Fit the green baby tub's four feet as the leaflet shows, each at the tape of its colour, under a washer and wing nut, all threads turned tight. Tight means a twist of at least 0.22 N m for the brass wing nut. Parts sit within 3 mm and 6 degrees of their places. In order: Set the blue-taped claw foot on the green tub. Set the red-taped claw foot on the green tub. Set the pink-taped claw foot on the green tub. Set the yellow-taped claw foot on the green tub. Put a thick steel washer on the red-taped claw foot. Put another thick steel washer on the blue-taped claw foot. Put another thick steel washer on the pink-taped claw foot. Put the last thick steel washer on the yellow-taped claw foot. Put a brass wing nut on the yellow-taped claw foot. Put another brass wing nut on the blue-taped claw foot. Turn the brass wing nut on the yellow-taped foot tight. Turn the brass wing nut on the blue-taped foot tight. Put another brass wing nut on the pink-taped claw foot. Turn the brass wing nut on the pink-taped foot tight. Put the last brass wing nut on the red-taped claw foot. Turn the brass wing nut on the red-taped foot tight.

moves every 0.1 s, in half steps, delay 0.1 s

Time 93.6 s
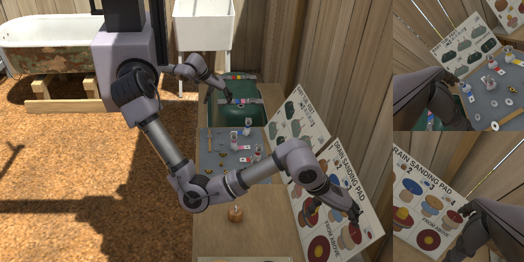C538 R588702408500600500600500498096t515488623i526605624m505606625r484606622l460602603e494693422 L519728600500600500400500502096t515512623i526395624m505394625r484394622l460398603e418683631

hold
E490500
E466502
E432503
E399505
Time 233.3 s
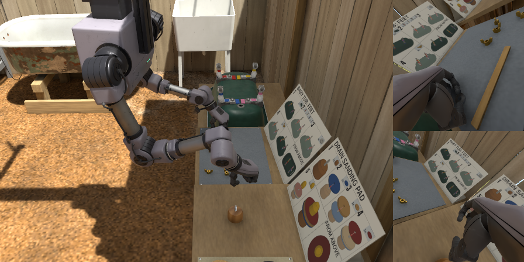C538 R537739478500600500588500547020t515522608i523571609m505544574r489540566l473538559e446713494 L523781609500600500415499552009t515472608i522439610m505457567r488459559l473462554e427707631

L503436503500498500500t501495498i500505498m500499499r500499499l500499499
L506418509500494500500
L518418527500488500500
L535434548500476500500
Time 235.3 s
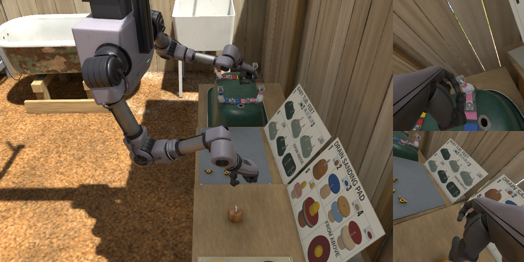C538 R537739478500600500588500547020t515522608i523571609m505544574r489540566l473538559e446713494 L563741666500600500411500455009t516472608i522439610m505456565r488458557l472461552e459687663

L512492520500488500500
hold
hold
hold
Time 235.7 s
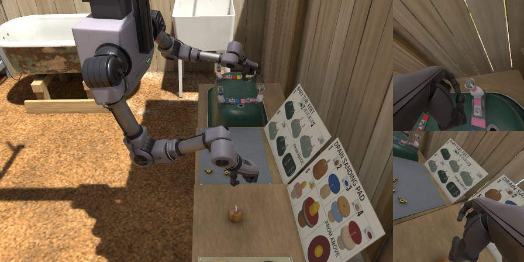C538 R537739478500600500588500547020t515522608i523571609m505544574r489540566l473538559e446713494 L567739671500600499416500446009t516472608i522439610m505456565r488458557l472461552e463688662

B501503502
B504512506
B509524512
B514536518
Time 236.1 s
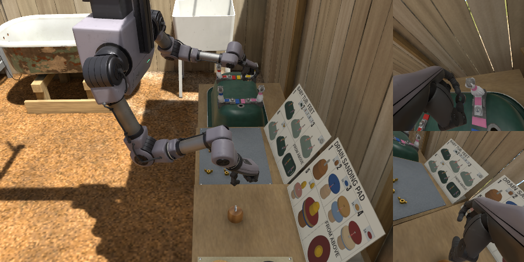C538 R538739479500600500588500548020t515522608i523571609m505544574r489540566l473538559e447713495 L566739672500600499416500446009t516472608i522439610m505456565r488458557l472461552e463688663

B518547524
B521555528
B523560530
B523561531
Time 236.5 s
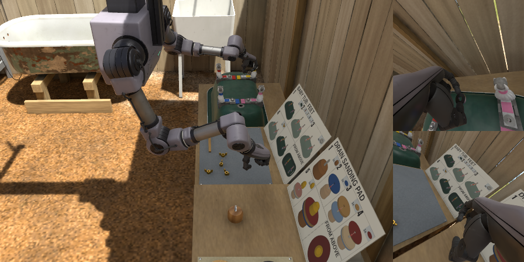C538 R553739503500600500584500554020t515522608i523571609m505544574r489540566l473538559e461713513 L569739698500600500420500440009t516472608i522439610m505456565r488458557l472461552e466688682

L500502498 B522560531
B520556528
B518547524
B515538519
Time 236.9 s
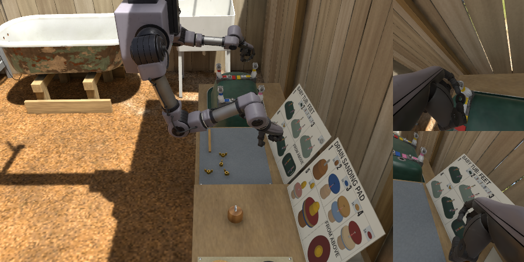C538 R570739538500600500579500561020t515522608i523571609m505544574r489540566l473538559e478713539 L570739733500600500425500434009t516472608i522439610m505456565r488458557l472461552e468688707

B511526514
B505513507
hold
hold
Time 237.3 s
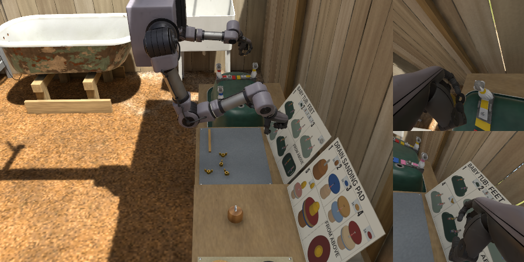C538 R578739555500600500577500564020t515522608i523571609m505544574r489540566l473538559e486713552 L569738750500600500428500431009t516472608i522439610m505456565r488458557l472461552e469688720

L500500500502500500500
hold
hold
hold
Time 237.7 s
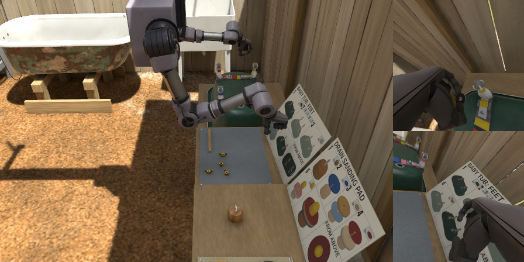C538 R577739554500600500577500564020t515522608i523571609m505544574r489540566l473538559e485713552 L568739749500600500428500431009t516472608i522439610m505456565r488458557l472461552e469688719

L500510502498500506500
L500522502494500510500
L502546502492500512500
L500570502494500510500
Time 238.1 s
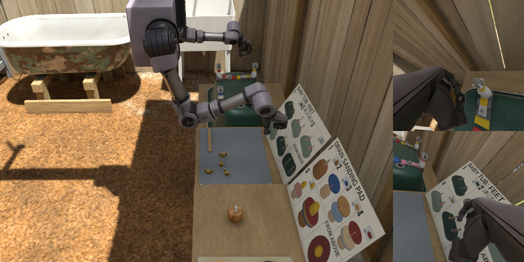C538 R577739554500600500577500564020t515522608i523571609m505544574r489540566l473538559e485713552 L568741750497600498428496431009t516472608i522439610m505456565r488458557l472461552e471689718

L500582500
L498582498500500502500
L498576500
L500570500
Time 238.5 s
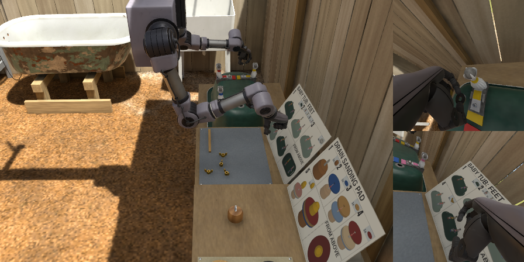C538 R578739554500600500577500564020t515522608i523571609m505544574r489540566l473538559e485713552 L568757750492600495428491431009t516472608i522439610m505456565r488458557l472461552e477696709

L500556500
L500540498
L500520500
hold
